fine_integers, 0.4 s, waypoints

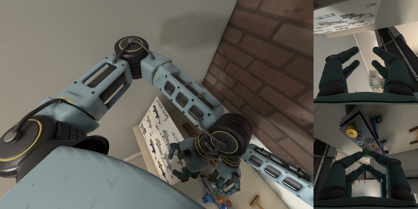R 262 -212 1015, -56 -27 -78, 43 -90 1, 11, tips 18 -13 131, 19 15 131, -19 6 130, -19 -6 130. L 213 10 1198, -24 24 -94, -72 -69 0, 30, tips 18 23 131, 19 -23 131, -19 -23 131, -19 23 131. Base. Camera 118 36 1615, 52 31 -80, 50 -86 0
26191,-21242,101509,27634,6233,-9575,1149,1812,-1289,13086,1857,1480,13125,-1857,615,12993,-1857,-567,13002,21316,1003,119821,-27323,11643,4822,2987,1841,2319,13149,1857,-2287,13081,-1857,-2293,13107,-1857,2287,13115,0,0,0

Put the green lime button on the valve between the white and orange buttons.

22862,-21109,100597,28335,4511,-10013,0,1812,-989,12986,1857,780,12925,-1857,315,12893,-1857,-267,12902,21320,1034,119833,-27309,11585,4811,2971,1842,2314,13152,1857,-2297,13076,-1857,-2211,13025,-1857,2278,13120,16,10,1
